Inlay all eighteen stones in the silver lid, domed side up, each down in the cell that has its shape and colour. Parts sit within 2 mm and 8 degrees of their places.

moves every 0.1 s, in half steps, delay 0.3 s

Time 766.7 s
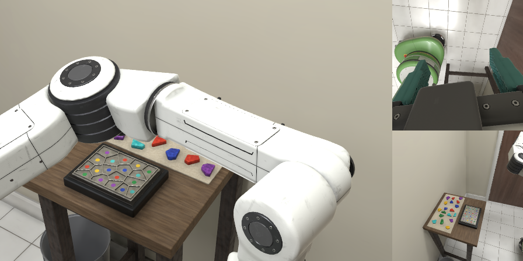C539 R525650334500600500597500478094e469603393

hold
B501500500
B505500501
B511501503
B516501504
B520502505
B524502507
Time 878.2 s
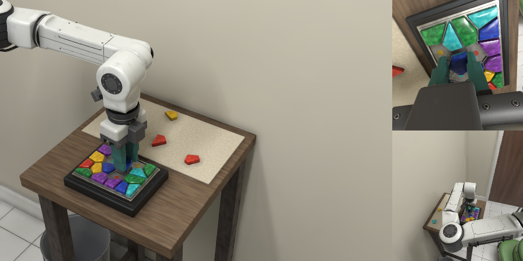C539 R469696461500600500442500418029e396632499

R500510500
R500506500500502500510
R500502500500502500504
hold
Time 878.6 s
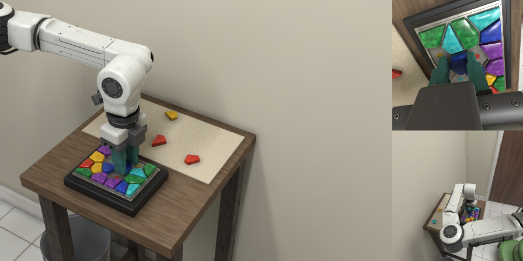C539 R469699461500600500442500418029e396633499

R500500500
hold
hold
hold
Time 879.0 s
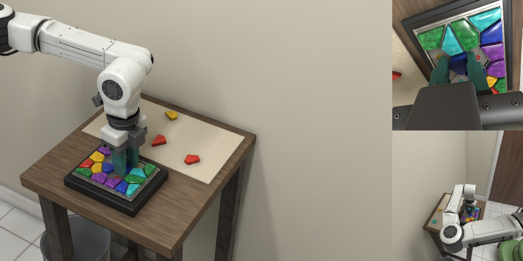C539 R469699461500600500442500419033e396634499

hold
R500486500
R503474503500496500509
R510468521500484500500
R520472543500468500500
R533484571500452500500e501486502
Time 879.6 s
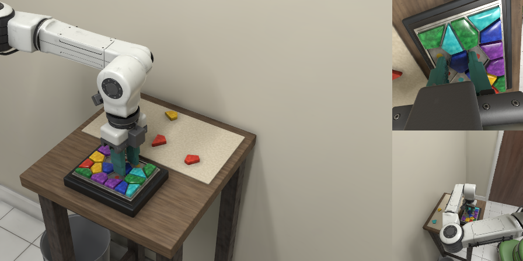C539 R470697461500600500442500418033e396632499

R543498592500438500500
R547510599500426500500
R546518595501422502500
R538522580501426502500
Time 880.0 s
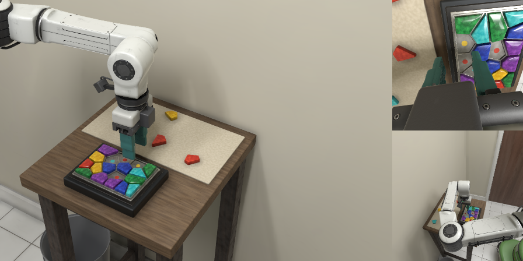C539 R476693475500600499472499404042e397630499

R531522565502436499500e522510498
R520522543502452499500
R512520524502468499500
R505514509502484499500
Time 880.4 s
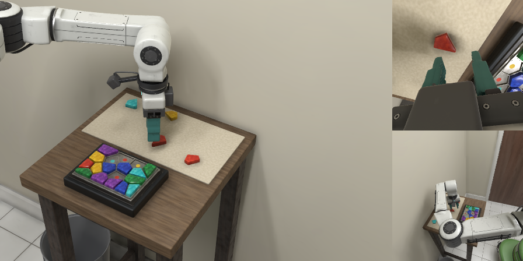C539 R484697493500600499524499403042e402634498

R503504503
hold
hold
hold
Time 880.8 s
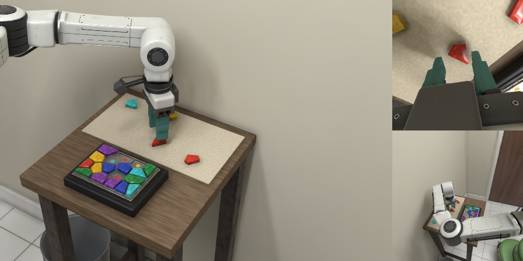C539 R485700496500600500538500408042e403635498

R500516500500498500500
R498530501500496500500
R497534500
R499524498
R500514500
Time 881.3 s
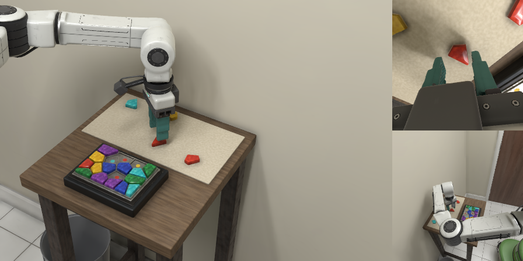C539 R486703496500600500539500408042e403637498

hold
hold
R500498500500500500484
hold
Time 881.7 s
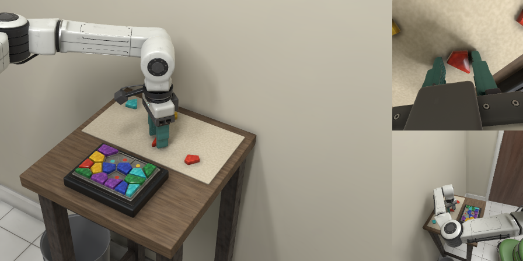C539 R485707496500600500540500408042e403639498

hold
hold
hold
hold
R500500500500500500494
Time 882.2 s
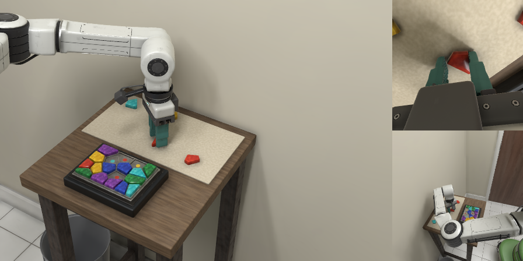C539 R485707496500600500540500408032e403639498

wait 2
R500486500
R500474497500502500500
R498466494500516500500e498474504
R493466488500534500500
R484466477500554500500
R476468465500568500500
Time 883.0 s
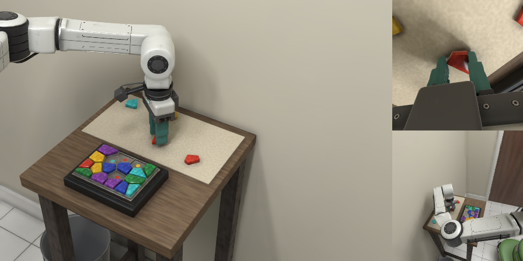C539 R485704496500600500538500408032e403637498

R470470455500580500500e474476503
R466476447500586500500e476478502
R465482446500590503500e476486502
R464488444498590501500e477490501
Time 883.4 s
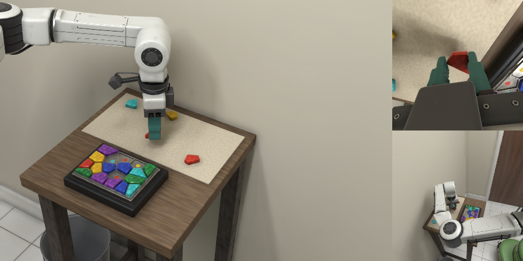C539 R482697490501600500497500400032e399632499

R466494447498590501500e480490501
R467498452500588500500e482494500
R474504459500580500500e489498499
R479506468500568500500e492498499
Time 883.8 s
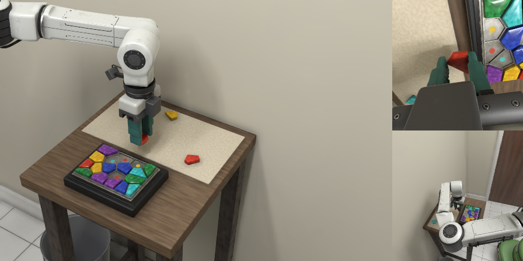C539 R474693479500600500437500423032e394629499

R486510480500552500500
R491510489500534500500
R498506494500516500500
hold
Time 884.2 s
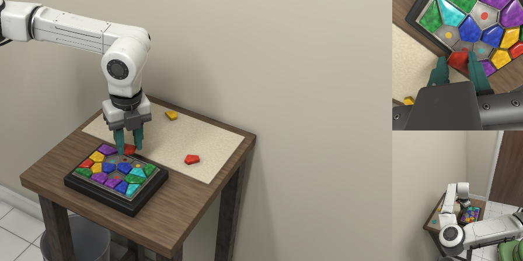C539 R469694471500600500406500467032e392629499

hold
hold
R500506500
R500512500498502501500
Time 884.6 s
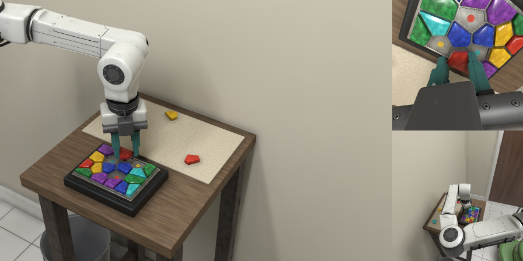C539 R469696470500600500403500478032e392629499

R500514500
R500512500500500500500
R500508500
R499506498500500500510
R500504500500500500504
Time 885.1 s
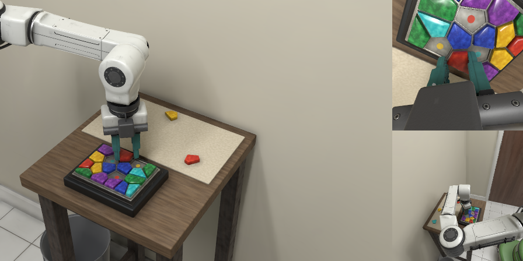C539 R469698470500600499402500479032e392631499

hold
hold
hold
hold
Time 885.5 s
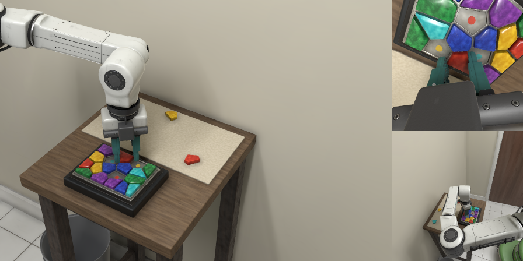C539 R469699470500600500402500478032e392632499

hold
R499486498
R504474499500500500506
R524468504500508500500
R550472510500516500500
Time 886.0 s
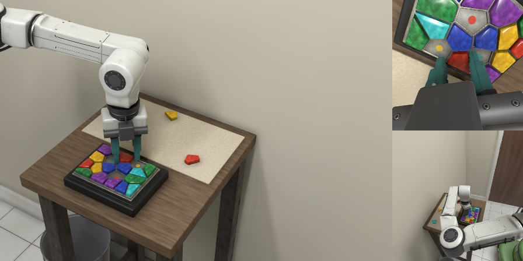C539 R469699470500600500402500478036e392631499

R578484515500526500500e572482499
R600496520500534500500
R610510523500540500500
R605516522502542499500
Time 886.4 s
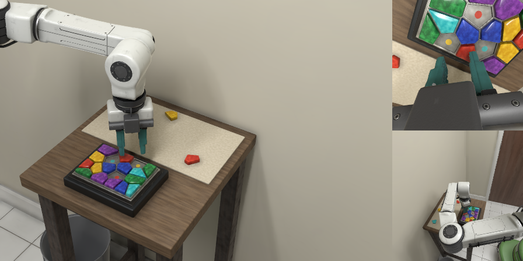C539 R476693471500600500401500486041e401628499

R589522519502540499500
R573524515502534499500e561508483
R547524510502524499500
R528520505502516499500
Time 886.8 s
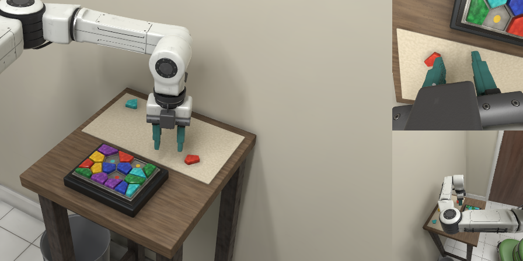C539 R498695476500600500401500515042e420630496

R511514501500508500500
R503504500
hold
hold
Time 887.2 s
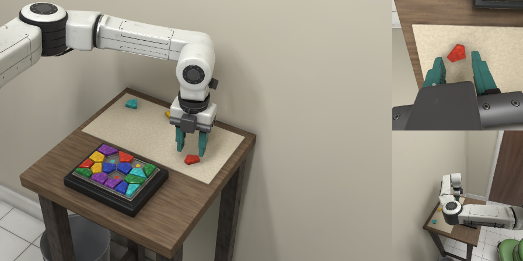C539 R507700478500600500405500531042e427632494

hold
R500514500
R501528502
R500530500500502500500
R500520500
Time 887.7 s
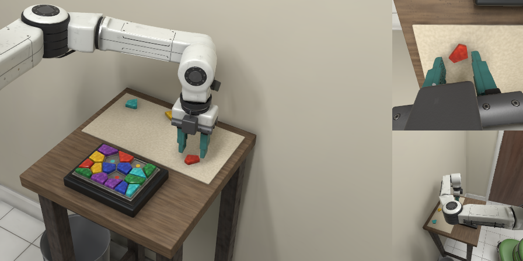C539 R507700478500600500405500531042e427633494

R500510500
hold
R500500500
R500500500500500500484
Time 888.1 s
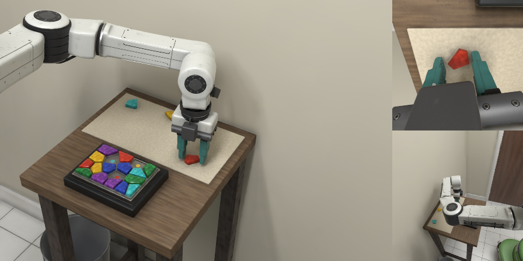C539 R507706478500600500405500532042e427636493

hold
hold
hold
hold
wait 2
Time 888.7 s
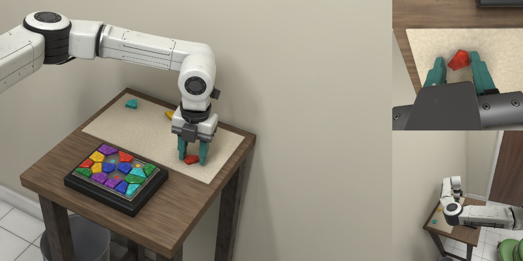C539 R507706478500600500405500532033e427636493

hold
R500486500
R497472497
R485460492500506500500
R466458481500512500500e469468513
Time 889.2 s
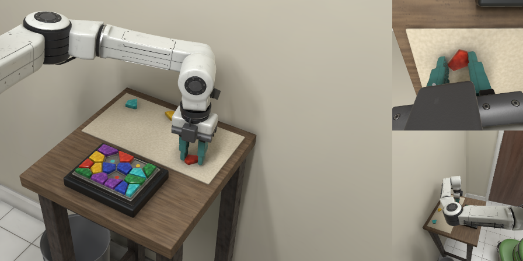C539 R507704478500600500405500532032e427635493

R442460468500520500500
R422466456500526500500
R405474449498530501500
R398480444498530501500e428488514
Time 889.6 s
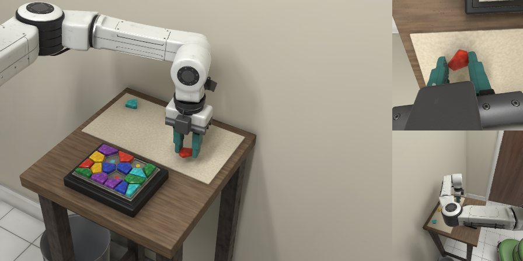C539 R500697474500600501408500539032e421630496

R400488443498532501500e432488510
R407494448500532503500e443490506
R420502457500530503500e453496503
R438506466498526501500e460498502
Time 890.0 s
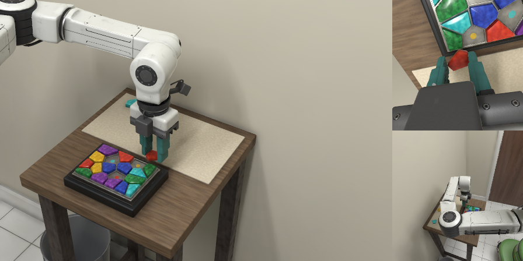C539 R480693463500600500419500559032e406627499

R458510475498518501500e473504502
R474512485500512500500
R489508493
R497502497500502500500
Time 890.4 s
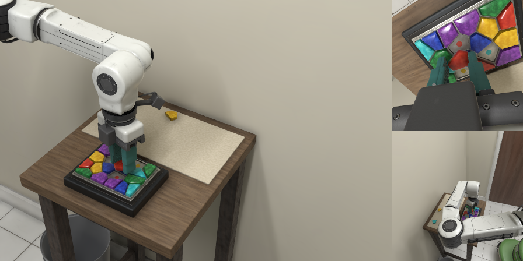C539 R467694456500600500431500573032e397626499

hold
hold
hold
R500506500
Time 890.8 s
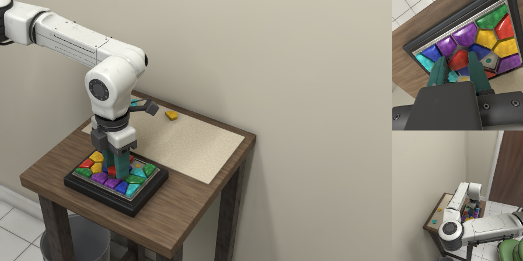C539 R465695455500600500433500574032e396627499

R500512500
R500514500500502500500
R500510500500502500510
R500506500500500500504
hold
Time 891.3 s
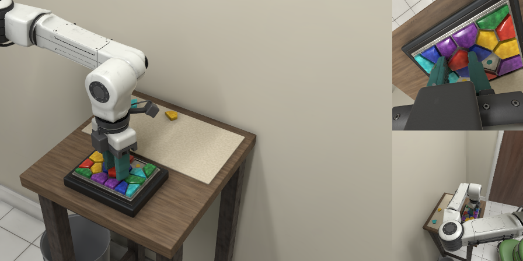C539 R465697455500600500434500575032e396628499

hold
hold
hold
hold
